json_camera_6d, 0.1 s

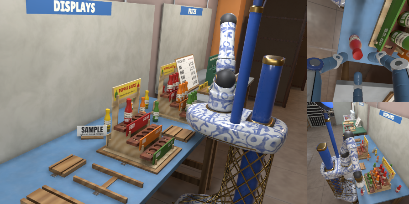R 428 -48 1987, -18 90 40, -71 -40 58, 43, tips 0 -30 146, 25 15 147, -26 15 146. Base. Camera 715, 9 -94 -32
{"arm": {"position": [0.428, -0.048, 1.987], "rotation": [-0.678, 0.178, -0.713, -0.712, -0.401, 0.576], "gripper": 0.043, "thumb": [0.000, -0.030, 0.146], "index": [0.025, 0.015, 0.147], "middle": [-0.026, 0.015, 0.146]}, "base": [0.000, 0.000, 0.000]}

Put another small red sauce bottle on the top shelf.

{"arm": {"position": [0.427, -0.044, 1.989], "rotation": [-0.678, 0.180, -0.713, -0.712, -0.401, 0.576], "gripper": 0.043, "thumb": [0.000, -0.029, 0.146], "index": [0.025, 0.015, 0.146], "middle": [-0.026, 0.015, 0.146]}, "base": [0.000, 0.000, 0.000]}
